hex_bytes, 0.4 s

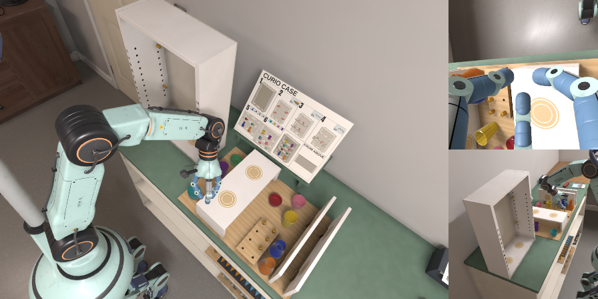R -4 831 382, 1 85 -53, -13 53 84, 24, tips 0 -20 147, 17 10 147, -17 10 147. Base. Camera 1071, 5 82 57, 100 -7 0

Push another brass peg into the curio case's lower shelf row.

45E7A99D24EE902C76D4E800800800800800800800800800800800800
